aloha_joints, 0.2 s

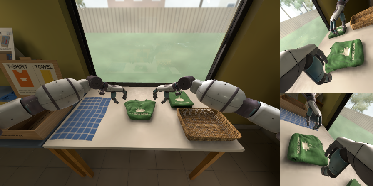R joints 96 50 -70 95 85 -47 -12, 820 -155 107, 10 14 -98, 63 76 17, 46, tips 21 25 153, 30 91 155, 6 91 154. L joints 100 50 -76 93 89 -45 -15, 823 156 101, 8 -13 -99, -61 78 -15, 45, tips 22 -25 153, 30 -91 155, 6 -91 155. Torso joints 412. Base. Head 0 35. Camera 233 0 581, 82 0 -57, 0 -100 0
[1.744, 0.868, -1.321, 1.620, 1.553, -0.790, -0.254, 0.38, 0.022, -0.025, 0.153, 0.030, -0.091, 0.155, 0.006, -0.091, 0.155, 1.678, 0.872, -1.227, 1.651, 1.487, -0.813, -0.209, 0.38, 0.021, 0.025, 0.153, 0.030, 0.091, 0.155, 0.006, 0.091, 0.154, 0.412, 0.000, 0.000, 0.000, 0.000, 0.609]

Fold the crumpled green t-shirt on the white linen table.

[1.787, 0.788, -1.335, 1.499, 1.547, -0.856, -0.264, 0.38, 0.021, -0.025, 0.153, 0.030, -0.091, 0.155, 0.006, -0.091, 0.155, 1.726, 0.797, -1.243, 1.533, 1.478, -0.881, -0.219, 0.38, 0.022, 0.024, 0.153, 0.030, 0.092, 0.154, 0.006, 0.090, 0.154, 0.412, 0.000, 0.000, 0.000, -0.001, 0.609]
